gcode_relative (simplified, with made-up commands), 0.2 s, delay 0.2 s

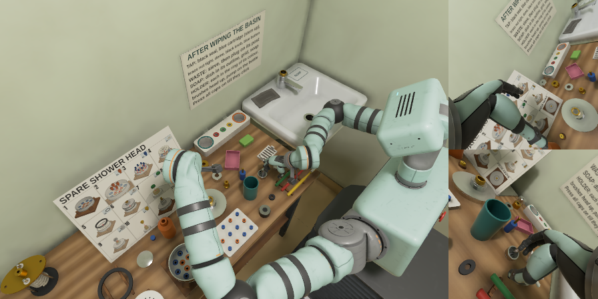R 424 72 80, 1 -1 -100, 99 12 1, 39, tips 13 14 104, 20 65 105, 5 65 105. L 519 383 314, 0 0 -100, -94 34 0, 81, tips 13 10 103, 18 -89 104, 3 -90 105. Base. Camera 135 567 968, 45 -39 -80, -69 -72 -4

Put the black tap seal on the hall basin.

T1 G91 G1 X-11.4 Y13.4 Z-12.9 A0.0 B0.2 C1.0 S38.5
